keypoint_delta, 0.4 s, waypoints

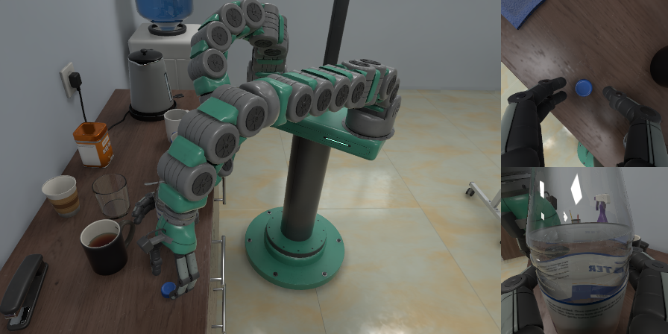R -180 548 507, -43 0 -90, -90 0 43, 90, tips 0 -54 146, 12 53 147, -12 53 147. L -145 597 401, -20 95 -26, -74 3 67, 54, tips 0 36 145, 12 -35 146, -12 -35 146. Camera 635, 2 61 80, 100 -4 0

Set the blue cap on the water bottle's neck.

R500500500495501503506500498t500506500i500495500m500495500 L500505500506500497498500504t500495500i500505500m500505500
